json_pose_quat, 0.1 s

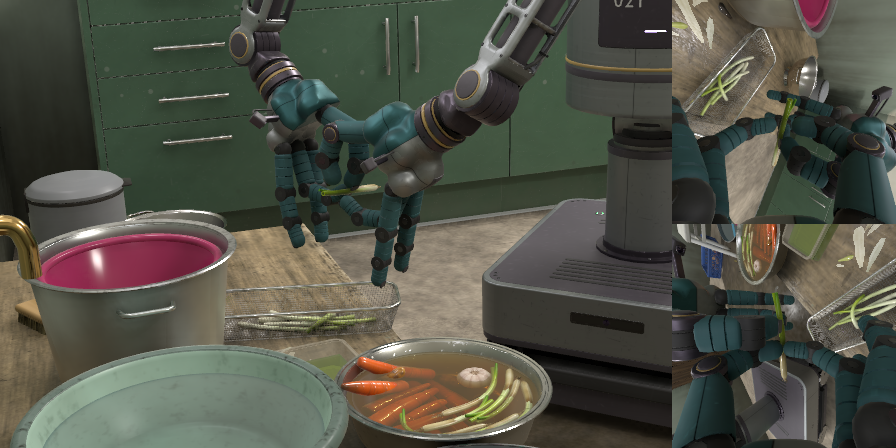R 588 -394 524, 23 68 -70, -5 -71 -71, 0, tips 0 -17 208, 37 132 228, 0 11 211, -37 141 225. L 626 -401 530, -10 -83 -55, -3 -55 83, 23, tips 0 27 208, 37 -164 207, 0 -24 210, -37 -164 207. Camera 2005 397 985, -82 -48 -31, -49 87 -5
{"right": {"position": [0.588, -0.394, 0.524], "rotation": [0.378, -0.918, 0.068, -0.097], "gripper": 0.000, "thumb": [0.000, -0.017, 0.208], "index": [0.037, 0.132, 0.228], "middle": [0.000, 0.011, 0.211], "ring": [-0.037, 0.141, 0.225]}, "left": {"position": [0.626, -0.401, 0.530], "rotation": [0.472, 0.880, -0.034, -0.036], "gripper": 0.023, "thumb": [0.000, 0.027, 0.208], "index": [0.037, -0.164, 0.207], "middle": [0.000, -0.024, 0.210], "ring": [-0.037, -0.164, 0.207]}}

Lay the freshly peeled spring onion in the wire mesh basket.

{"right": {"thumb": [0.000, -0.013, 0.206], "middle": [0.000, 0.006, 0.208], "ring": [-0.037, 0.146, 0.221]}, "left": {"rotation": [0.471, 0.881, -0.033, -0.035], "gripper": 0.024}}
